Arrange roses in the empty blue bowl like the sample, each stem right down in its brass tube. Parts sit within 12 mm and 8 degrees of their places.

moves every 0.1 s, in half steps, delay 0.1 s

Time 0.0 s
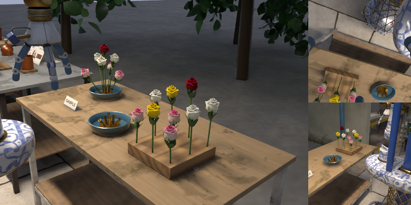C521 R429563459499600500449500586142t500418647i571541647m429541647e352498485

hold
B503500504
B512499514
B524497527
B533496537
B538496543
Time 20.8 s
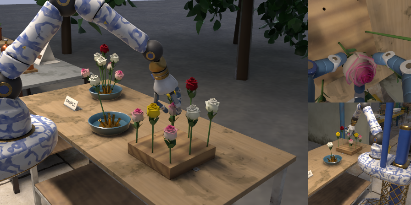C521 R521613537533592521594469487046t500469646i527516646m472516646e428516521

R452466562489488500500
R437480581486486503500
R430488588484484502500e450488544
R429494590484482502500
R430494591484482502500
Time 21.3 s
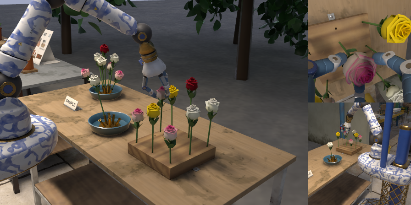C521 R508604553531594515595469500046t500469646i527515646m473515646e416511528

R430496591483482503500
R432496592483484503500
R432496595484482502500
R435496595484482502500
R435496595484482502500
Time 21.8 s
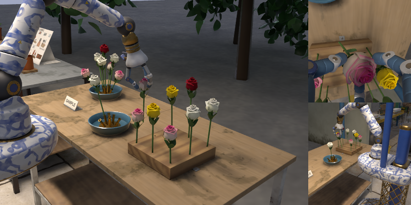C521 R490603577528596506594472520046t500469646i527515646m473515646e406511538

R433498597484482502500
R432502595484484502500
R432506592484484502500m505499499
R430510591486484503500
R429512590487486502500
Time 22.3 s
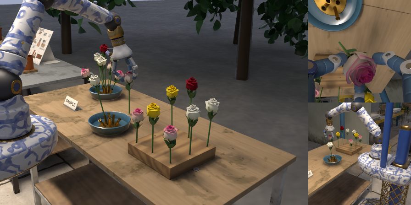C521 R472603601526596496590477538045t500470646i527515646m473515646e399516550

R429514590489486500500
R429518587489486500500e476548557
R427522585489486503500e478554559
R430524580490488502500e482558554
R437526570490490502500
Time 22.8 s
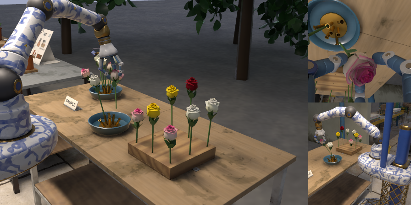C521 R453607624526596488584483551045t500470646i527515646m473516646e394528565

R456528544493492502500
R475526520497494500500
R490516505m505497498
hold
hold
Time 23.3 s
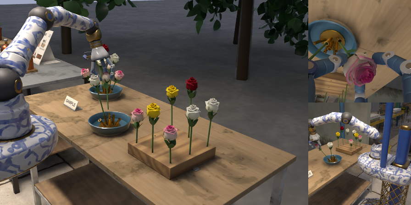C521 R443614634527595484581487557045t500470646i527515646m474516646e391537572

hold
hold
hold
R501502501
R501506501
R503510500
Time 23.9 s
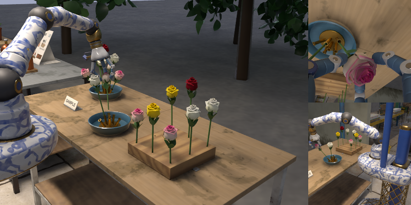C521 R443614635527595485581487557045t500470646i527515646m474516646e391537572

R503510497
R501510496
R501508496
R501508493
R501508493
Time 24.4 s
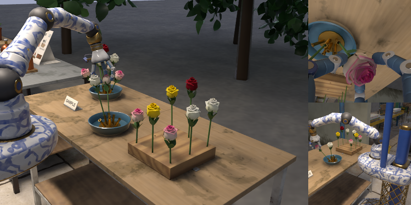C521 R444617634527595485581487557045t500470646i527515646m474515646e391538572

R501508493
R501510493
R503510491
R503508491501500501500
R503508491
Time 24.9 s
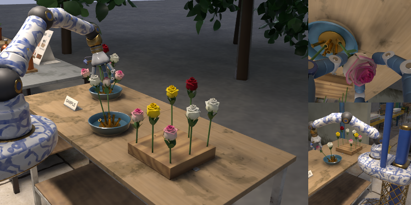C521 R444619632527595485581487557045t500470646i527515646m474515646e391537572

R501508493
R500508492
R500508492
R501508493503500500500i494498498m504498499
R501508493
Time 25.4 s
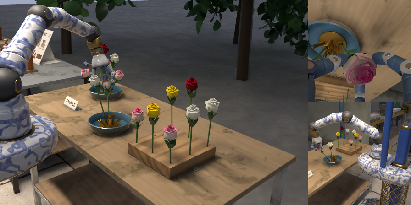C521 R444622630526595486581487557045t500470646i527515646m474515646e391535571

R501508493
R501510493
R503510494
R503510494
R501510493
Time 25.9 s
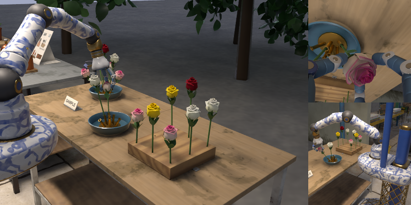C521 R445624628526596486581486557044t500470646i526515646m474515646e391534570

R501510493
R501508493
R501508493
R501508493
R500510494
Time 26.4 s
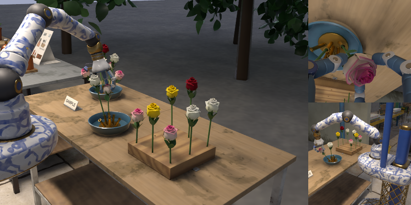C521 R445627626526596487581486557044t500471646i526515646m474516646e391534570

R500498500
R500496503
Ri495498499m505495498
hold
hold
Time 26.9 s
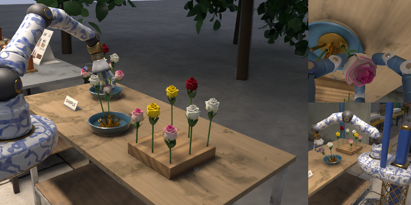C521 R445627627526596486581486557045t500471646i526516646m473516646e391534570

hold
Rt500502499i496498499m504498499
Rt500501500i499499500m501499500
Rt500499500i501500500m499500500
Rt500499500i501501500m499501500
Rt500498500i502501500m498501500
Rt500497500i502501500m498501500
Rt500494500i505503500m495503500
Rt500489500i509505500m490506500
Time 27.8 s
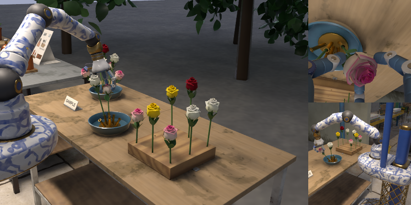C521 R445627627526596486581486557051t500467646i529517646m470517646e391534570

Rt500489500i509505500
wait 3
Ri501500500
hold
hold
R497488503
